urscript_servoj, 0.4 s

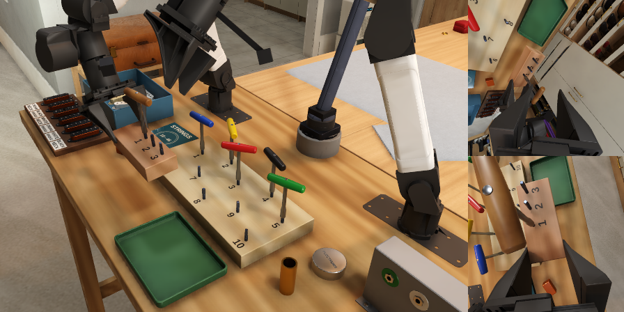R joints 11 18 90 68 61 107, 410 -109 135, -4 48 -87, 99 -7 -8, 60. L joints 58 22 56 73 119 -20, 364 0 255, 65 -11 -76, 73 38 57, 47. Camera 696 558 541, -52 -65 -55, -79 62 1
servoj([0.1976, 0.3156, 1.5699, 1.1878, 1.0693, 1.8743]) # right
rq_move(51) # right
servoj([1.0074, 0.3819, 0.9689, 1.2680, 2.0829, -0.3485]) # left
rq_move(95) # left

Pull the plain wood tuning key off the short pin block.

rq_move(85) # right
servoj([1.0685, 0.4431, 0.8820, 1.2585, 2.1174, -0.6117]) # left
rq_move(105) # left
